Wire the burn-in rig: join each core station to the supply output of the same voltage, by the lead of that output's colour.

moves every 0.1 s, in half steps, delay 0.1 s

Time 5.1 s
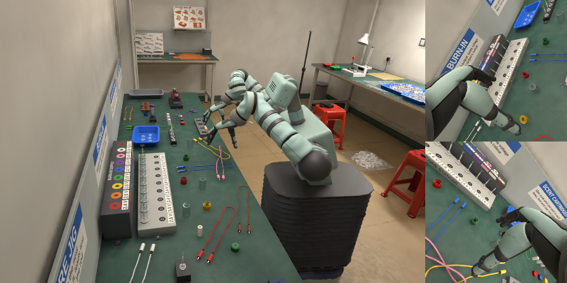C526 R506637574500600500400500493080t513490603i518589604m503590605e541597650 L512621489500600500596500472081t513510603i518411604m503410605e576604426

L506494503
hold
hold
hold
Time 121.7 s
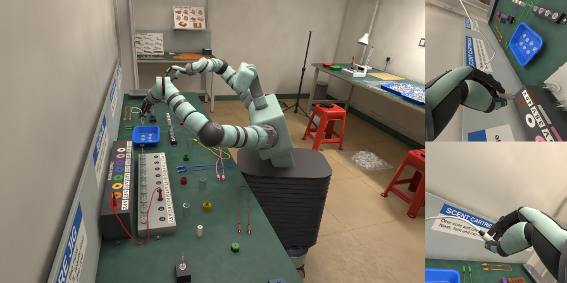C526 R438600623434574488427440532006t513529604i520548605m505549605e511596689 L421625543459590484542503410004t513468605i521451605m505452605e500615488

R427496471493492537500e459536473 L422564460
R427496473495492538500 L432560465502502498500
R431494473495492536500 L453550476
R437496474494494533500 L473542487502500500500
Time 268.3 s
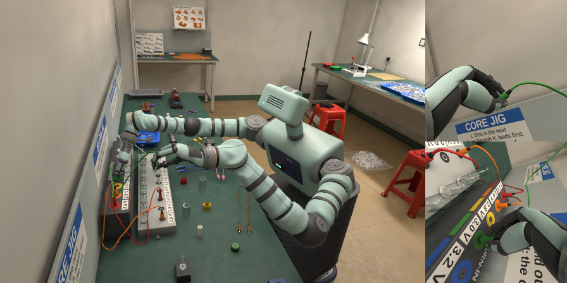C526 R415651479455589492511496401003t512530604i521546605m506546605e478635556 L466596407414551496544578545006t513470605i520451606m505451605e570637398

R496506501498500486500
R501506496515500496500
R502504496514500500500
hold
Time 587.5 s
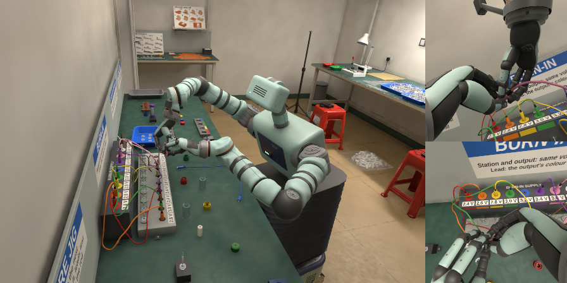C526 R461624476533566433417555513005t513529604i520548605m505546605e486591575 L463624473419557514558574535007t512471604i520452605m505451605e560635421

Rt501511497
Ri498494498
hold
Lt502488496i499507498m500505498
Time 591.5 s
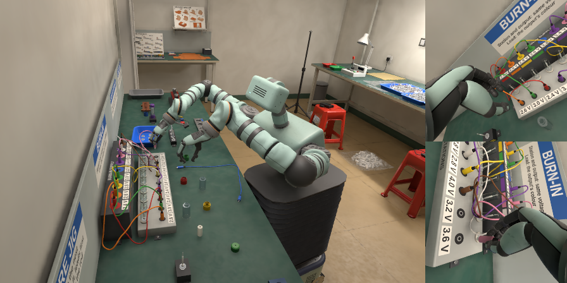C526 R435661556463591518446494416005t513529604i520547605m506546605e493612636 L483623459491600501593508537021t513478605i520444606m505444605e565606424

R502532498 L509500491498498484500
R504516499 L507498495499498490500
hold
R502498500
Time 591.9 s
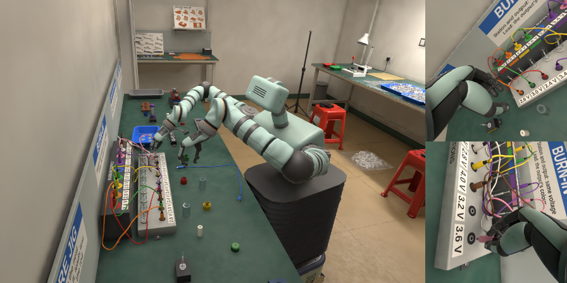C526 R435666556463591517446494416005t513529604i520547605m506546605e492614635 L484623458500600500593500538021t513478605i520444606m505444605e564604426

hold
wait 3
R504496499 L504498499
R504496497
hold
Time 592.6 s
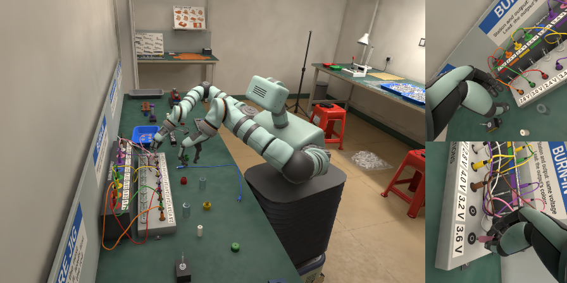C526 R435666556463591517446494416005t513529604i520547605m506546605e492614635 L484623457500600500593500538021t513478605i520444606m505444605e564604425

hold
R502496500
hold
R502498500504500501500
R504502499508500501500e488496482
R504506497510500499500e488494484
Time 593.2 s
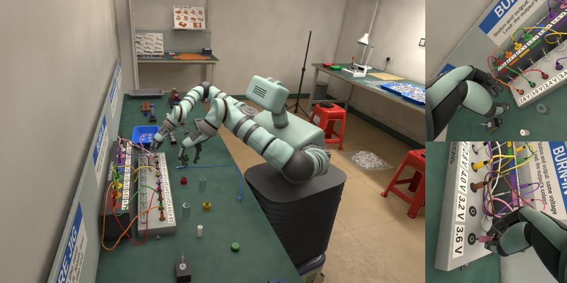C526 R435667556463591519446496416005t513529604i520547605m506546605e491613634 L484623457500600500592500538021t513478605i520444606m505444605e564604425

R504506497
R504506499504500501500
R504506501
hold
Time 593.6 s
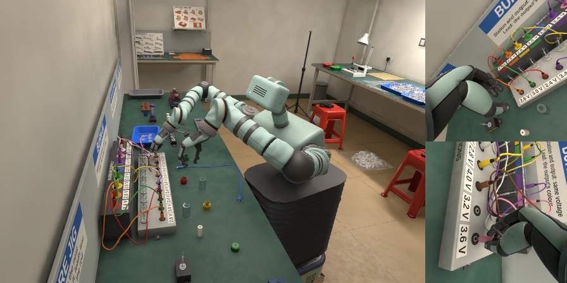C526 R436669555463590523446500416005t513529604i520547605m506546605e490613633 L484624457500600500593500538021t513478605i520444606m505444605e564604425

R502500500
hold
hold
R500500502497500494500t502513496i499493497m499495498
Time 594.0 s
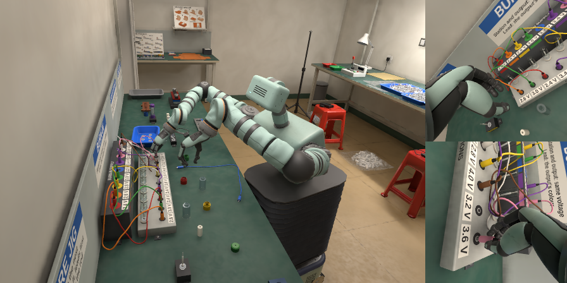C526 R436669555463590523446500416005t513529604i520547605m506546605e490613633 L484623457500600500593500538021t513478605i520444606m505444605e564604425

R498500504495500489500t502514495i499492497
R498502498509500493500m499494498
R501504492520500501500
R507504495514500516500
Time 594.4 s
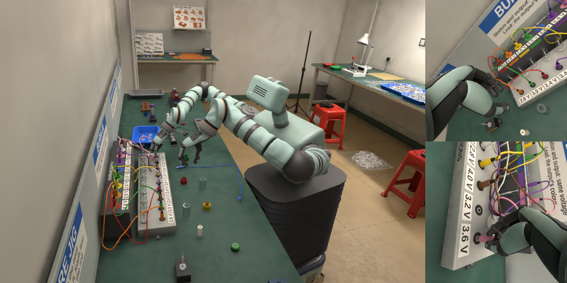C526 R436669555467591526446505416004t512530604i521547605m505546605e488613630 L484623457500600500592500538021t513478605i520444606m505444605e564604425

R512504504498500528500
R509502511480500518500
R500502514472498498500
R493502509484498482500
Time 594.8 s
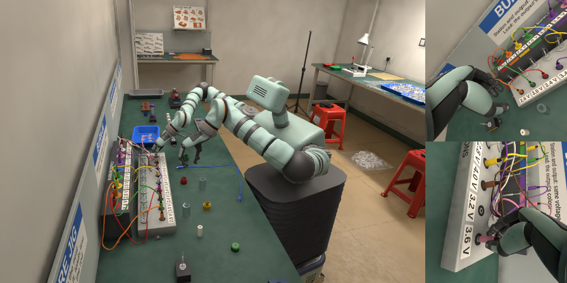C526 R437670556456587521446494416003t512530604i521547605m505546606e492614635 L484623457500600500593500538021t513478605i520444606m505444605e564604425

R490502503502500472500
R493504493518500482500
R499506490526500499500 L500498498
R504504499511500509500t504512496i497492497m500494497
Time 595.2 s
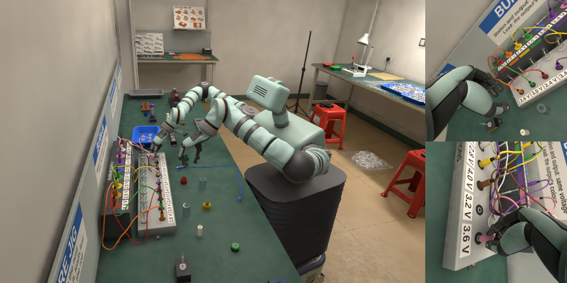C526 R435670555468591525446504416003t512530604i521547605m505546606e488613630 L484624457500600500592500538021t513478605i520444606m505444605e564604425

R505504507493500511500
R505504509491500507500
R501502504496500503500
hold
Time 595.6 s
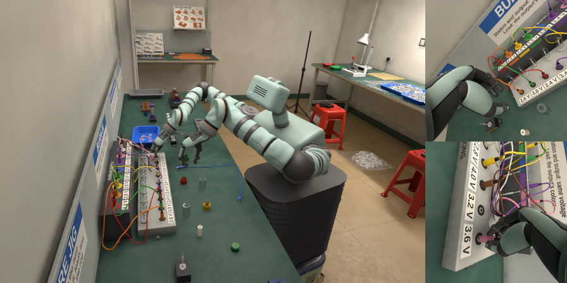C526 R436670555462589524446499416004t512530604i520547605m505546606e490614633 L484623457500600500593500538021t513478605i520444606m505444605e564604425

R500504502
hold
R500502502500500498500t504513495i498491496
R498504504497500494500i498490496
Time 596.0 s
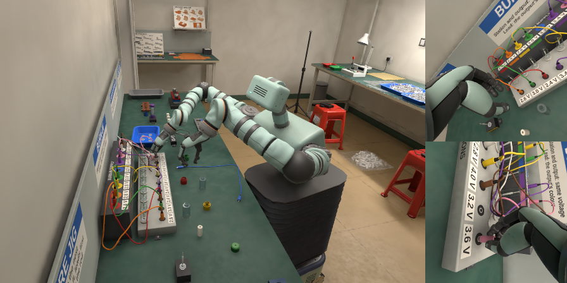C526 R436670555462589523446499416004t512530604i520547605m505546606e490614633 L484623457500600500592500538021t513478605i520444606m505444605e564604425

R497504506495500489500t504514495
R498504500509500491500
R499504494520500499500e478494467
R504506497514500516500
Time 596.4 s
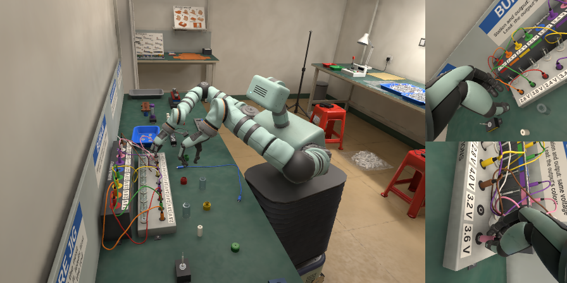C526 R436670555467591526446505416003t512530604i521547605m505546605e488613630 L484623457500600500592500538021t513478605i520444606m505444605e564604425

R510506503498500528500
R509504511482500518500
R500504514472500498500
R493504509482500480500
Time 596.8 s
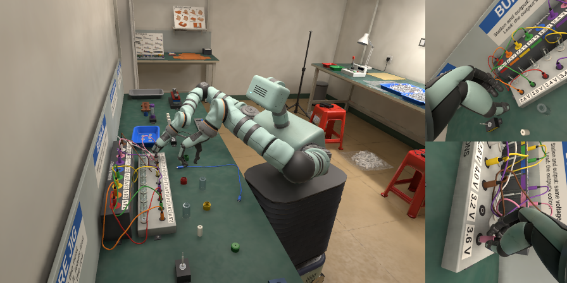C526 R437670555456587522446493416003t512530604i521547605m505546605e492614635 L484623457500600500593500538021t513478605i520444606m505444605e564604425

R490504503502498470500
R493504495518498482500
R499506492528500502500
R506508497518500518500
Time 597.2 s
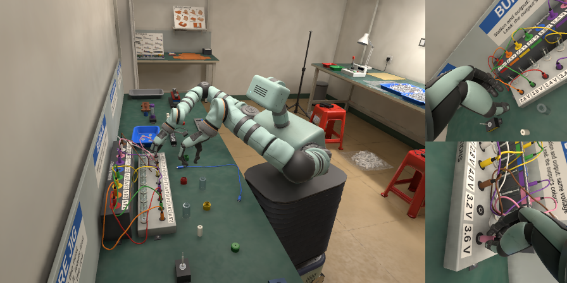C526 R436671555468591525446504416003t512530604i521547605m505545605e489613630 L484623457500600500592500538021t513478605i520444606m505444605e564604425

R510506503500500528500
R507504509482500518500
R500504512474498501500
R497504508489500491500
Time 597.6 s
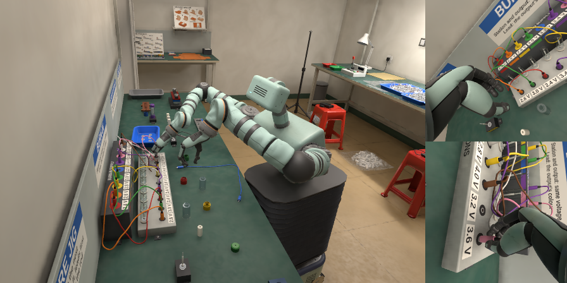C526 R437671555456587521446493416003t512530604i521547605m505545605e492615635 L484623457500600500593500538021t513478605i520444606m505444605e564604425

R496504501510500487500e488492482
R496504498511500491500
hold
hold
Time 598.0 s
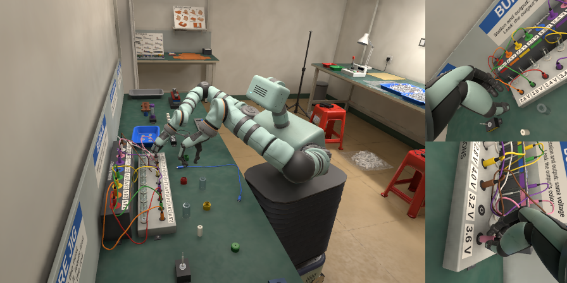C526 R436671555461589523446499416003t512530604i521547605m505545605e490613633 L484624457500600501592500538021t513478605i520444606m505444605e564604425

hold
R500500502t504512496
R500498500t503509497i498493497m500496498
Rt501503499i499498499m500499499
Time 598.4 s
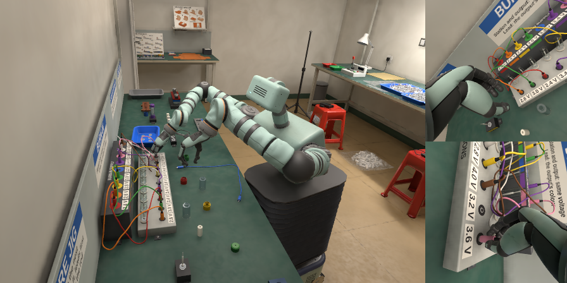C526 R436671555462589523446499416004t513530604i521547605m505545605e490613633 L484623457500600500593500538021t513478605i520444606m505444605e564604425

Rt499500500i500501500m500501500
Rt500499500i500501500m500502500
Rt500499500i500502500m500502500
Rt500498500i500502500m500502500
R502496500t500495500i500506500m500506500
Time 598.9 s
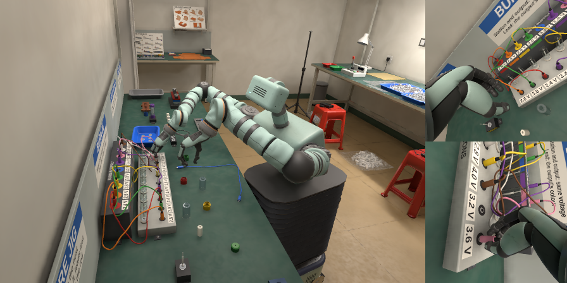C526 R436671555462589523446499416008t512527604i521549605m505548605e490613633 L484623457500600500593500538021t513478605i520444606m505444605e564604425

Ri500506500m500507500
Rt501497500
Rt501500500i499501500
R502496500m501501500
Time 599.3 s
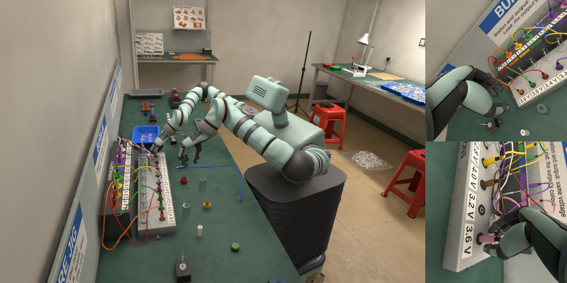C526 R436671555462589523446499416019t512523604i521555605m505554605e490613633 L484623457500600500593500538021t513478605i520444606m505444605e564604425

R502490500
R500482500
R500478500
R500480500
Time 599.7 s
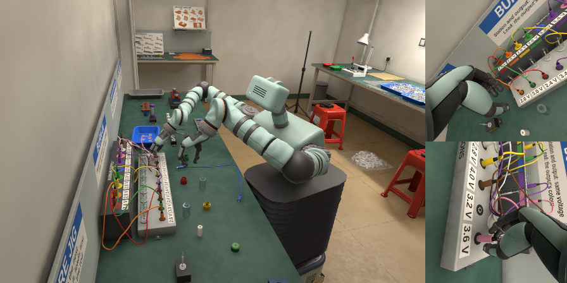C526 R436669555462589523446499416018t513524604i520555605m506555605e491613633 L484623457500600500593500538021t513478605i520444606m505444605e564604425

R502488500
hold
hold
Rt500502500i500498500m500497500
Rt500504500i500496500m500495500
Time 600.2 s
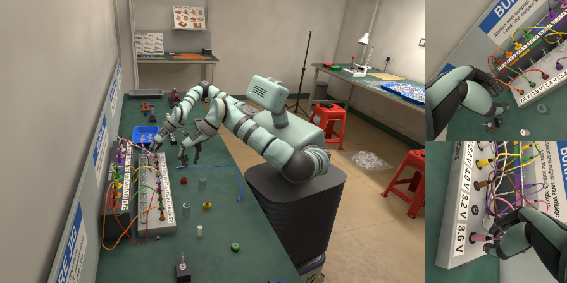C526 R435667556462589523446499416017t513524604i520554605m506554605e491612633 L484623457500600500593500538021t513478605i520444606m505444605e564604425

R502496500i500496500m500495500
Rt500503500i500496500m500495500
Rt500503500i500496500m500495500
Rt500503500i500496500m500495500
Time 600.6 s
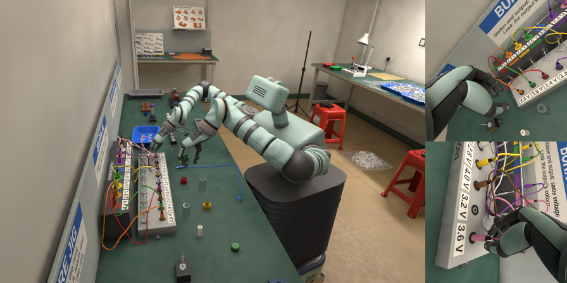C526 R435667556462589523446499416007t513528604i520549605m506548606e491612633 L484623457500600500593500538021t513478605i520444606m505444605e564604425

Rt500503500i500495500m500494499
Rt500503501i500495500m500495500
Rt500503501i500501500
Rt500502499i500498499m500500499
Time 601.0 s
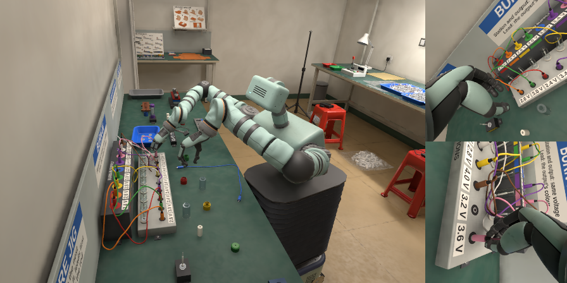C526 R435667556462589523446499416001t513531605i520547606m506542605e491612633 L484623457500600500593500538021t513478605i520444606m505444605e564604425

Rt500508497i499494498m499496498
Rt501509497i499492498m499495498
Rt500506499i499494499m500497500
R502502500
R502506502t501506498
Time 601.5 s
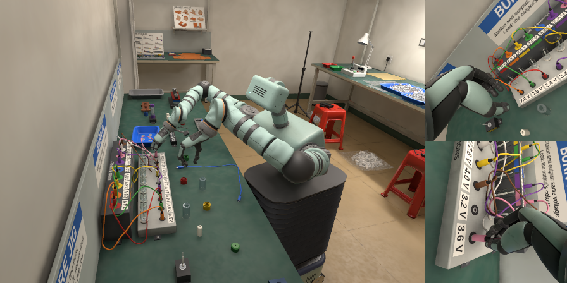C526 R435667555461589523446499416000t512531605i521545606m505539605e491612633 L484623457500600500592500538021t513478605i520444606m505444605e564604425

Rt501508497i498494498m499498499
Rt501509497m499497499
hold
hold
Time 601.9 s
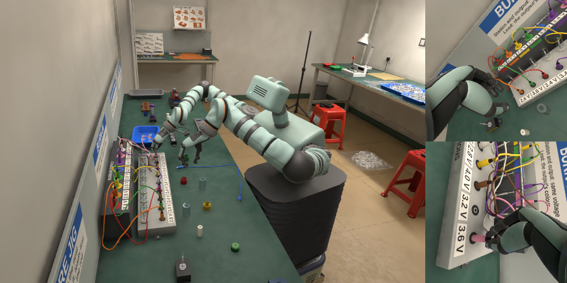C526 R436667555461589523446498416000t512531605i520544606m505539605e491612633 L484623457500600500592500538021t513478605i520444606m505444605e564604425

R501508504
R503512506
R503516508
R499518508i499494498
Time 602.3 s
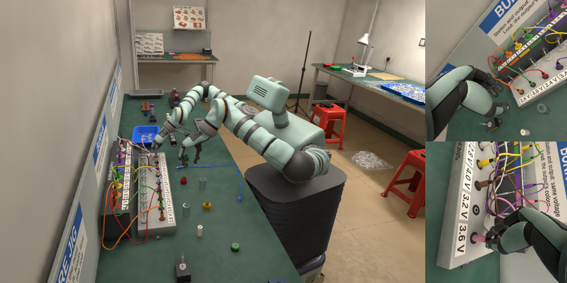C526 R436668556461589523446498416000t511531605i520544606m505538605e491613633 L484623457500600500593500538021t513478605i520444606m505444605e564604425

R495520509t502510497m500498498
R493522511t502511497i499493498m500497498
R495524507t503512496
R498526504t502509497i499495498m500498499
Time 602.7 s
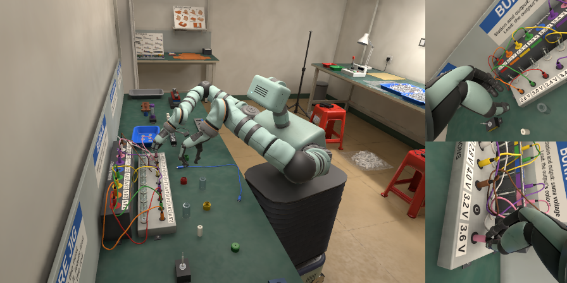C526 R435668556461589522446497416000t511531605i521544606m505538604e491613633 L485623457500600501592500538021t513478605i520444606m505444605e564604425

R503528506
R506528513502500496500
R504528519
R500520518t504510498i497492498
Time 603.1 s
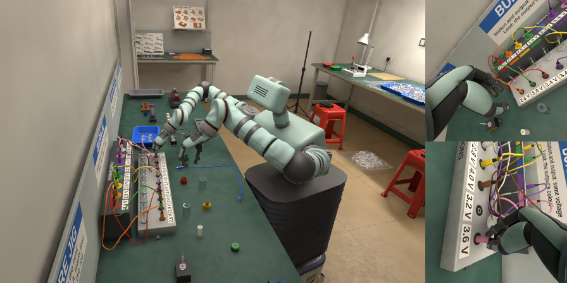C526 R436669556461589523446498416000t509532604i522546607m505538604e491613634 L484624457500600501593500538021t513478605i520444606m505444605e564604425

R496520514t504508498
R493520509
R497514506t502510497m500499500
R501510504t502512496i496487496m500499500
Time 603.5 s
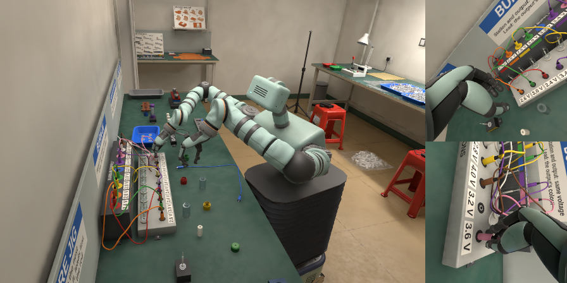C526 R435671557461589523446498416000t512531605i523550608m505536603e491614634 L484623457500600501593500538021t513478605i520444606m505444605e564604425

R504502502t501513496m500499500
R504494501i496487496
R504486501
R504480499
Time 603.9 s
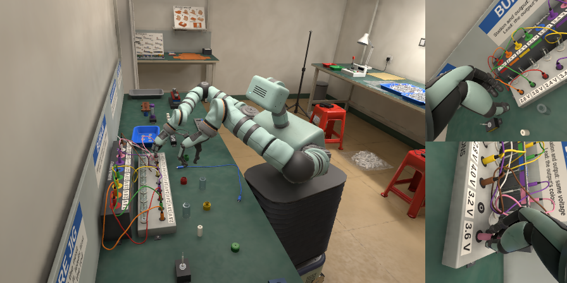C526 R435670556462590523446499416000t512531605i523550607m505537604e491613634 L484624457500600500593500538021t513478605i520444606m505444605e564604425

R506476497
R506478497t502510497i496489496m500498499
Rt501510496i496489496
Rt501511496i497491497m499496498
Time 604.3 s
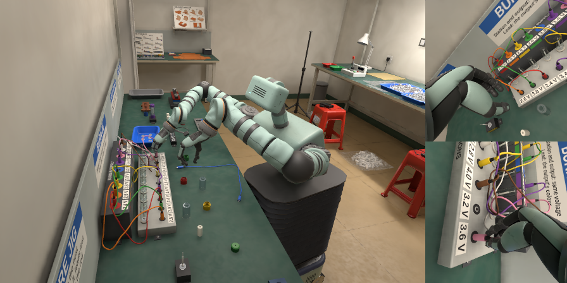C526 R436667556462589523446499416000t513533605i521545606m506538605e491613634 L484623457500600500593500538021t513478605i520444606m505444605e564604425

Rt501512496i497491497
Ri497490497
Rt501510496i498491497m499497498
Rt501505498i499496498m500503500
R504496501t500495499i500506500m501513501
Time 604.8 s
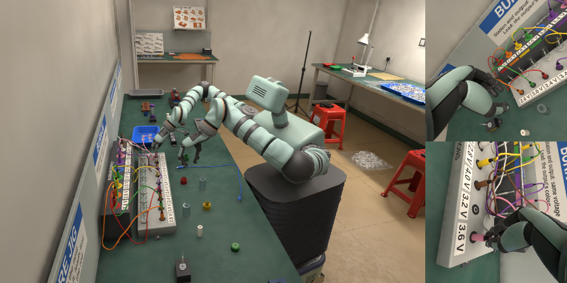C526 R436667556462589523446499416000t513533605i521545606m505539604e491613633 L484623457500600500593500538021t513478605i520444606m505444605e564604425

Rt500488500i500511499m501518501
Rt500487500i500515500m500517501
Ri499510499m500510500
Rt500496500i499504499
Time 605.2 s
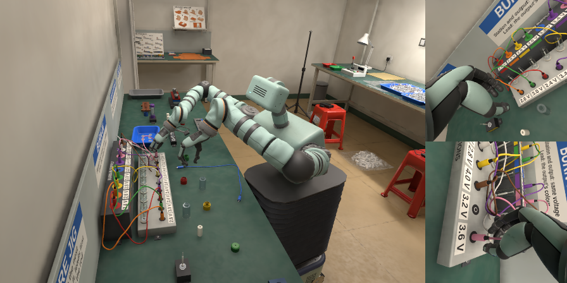C526 R436667556462589523446499416024t512521604i521559606m505557605e491613634 L484623457500600500593500538021t513478605i520444606m505444605e564604425

hold
hold
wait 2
R504492499
R506486497
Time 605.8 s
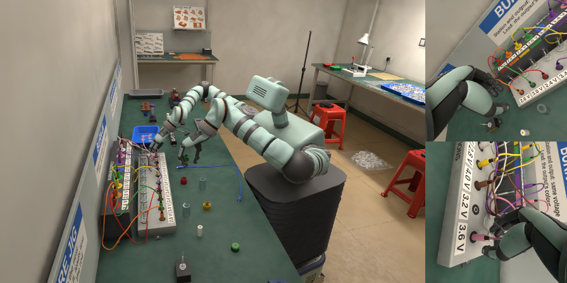C526 R436666556462590523446499416026t512519604i520559605m505559605e491612633 L484623457500600500593500538021t513478605i520444606m505444605e564604425

R511474495
R517460492
R525440491
R535424492
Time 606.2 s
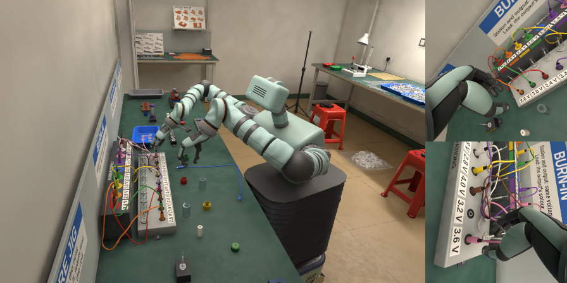C526 R439658554462589523446499416026t512519604i520559605m505559605e492610634 L484623457500600500592500538021t513478605i520444606m505444605e564604425

R547408496
R553398499e514470500
R555398499
R550404500
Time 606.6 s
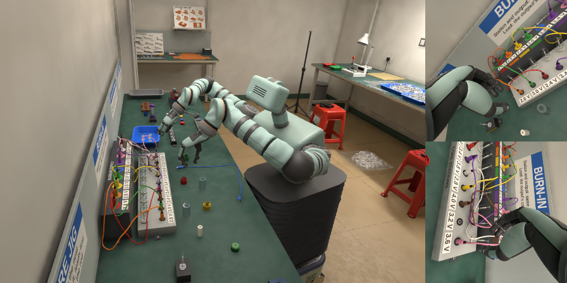C526 R450637554462589523446499416026t512519604i520559605m505559605e496605635 L484623457500600500592500538021t513478605i520444606m505444605e564604425

R538426501
R526452499
R514474500
hold
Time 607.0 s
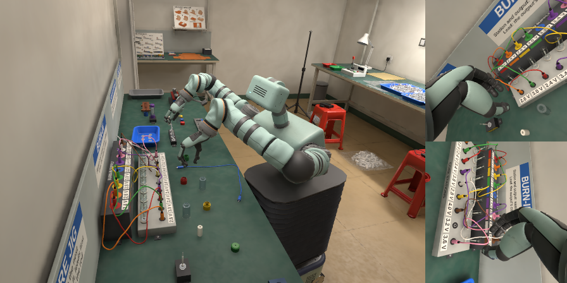C526 R456626554462589523446499416026t512519604i520559605m505559605e497602635 L484623457500600500592500538021t513478605i520444606m505444605e564604425

hold
hold
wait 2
B495495496
B485485489
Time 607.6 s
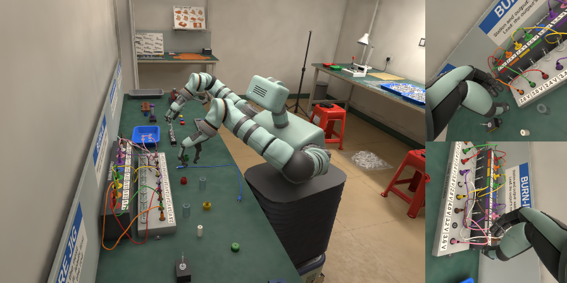C526 R456626555462589524446500416026t512519604i520559605m505559605e498602636 L484624458500600501593500538021t513478605i520444606m505444605e564604427

L505492509498500500500 B475475481
B467468475
B461463470
B457460468
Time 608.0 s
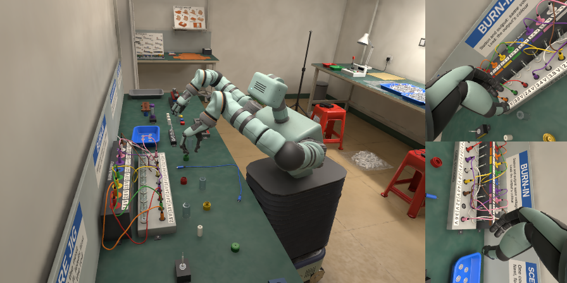C526 R463626585464589526440499420026t512519604i520559605m505559605e511602663 L484623486500600500595500531021t513478605i520444606m505444605e561604448

B458460468
B461462470
B466467474
B474475480
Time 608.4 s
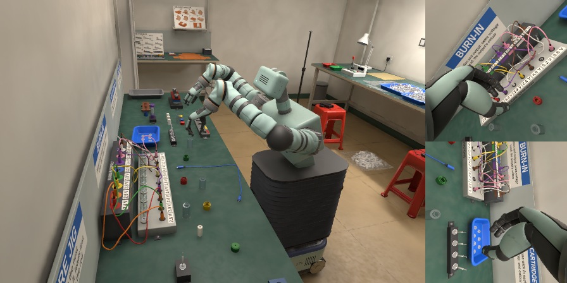C526 R475626621466590529433499426026t512519604i520559605m505559605e529602693 L487623521500600500598500522021t513478605i520444606m505444605e560604475

B484485488
hold
hold
hold
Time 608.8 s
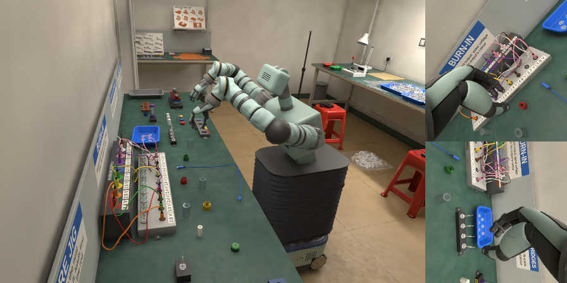C526 R478626628467589530431499427026t512519604i520559605m505559605e533602699 L488624527500600500598500520021t513478605i520444606m505444605e560604482

hold
hold
hold
hold
